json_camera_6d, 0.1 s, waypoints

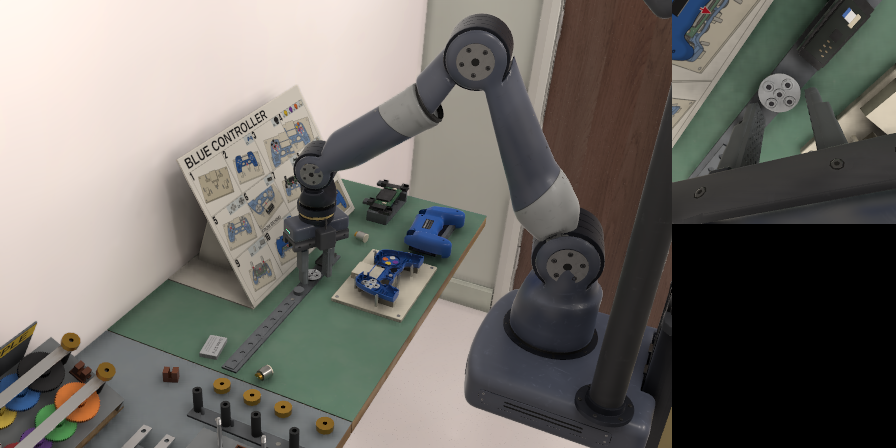R -38 91 1476, -3 86 51, 87 -23 44, 39. Base. Camera 858, 4 -86 -51
{"arm": {"position": [-0.038, 0.091, 1.476], "rotation": [-0.497, -0.455, 0.739, 0.867, -0.231, 0.441], "gripper": 0.039}, "base": [0.000, 0.000, 0.000]}

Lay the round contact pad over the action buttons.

{"arm": {"position": [-0.038, 0.091, 1.476], "rotation": [-0.496, -0.455, 0.740, 0.868, -0.230, 0.441], "gripper": 0.039}, "base": [0.000, 0.000, 0.000]}
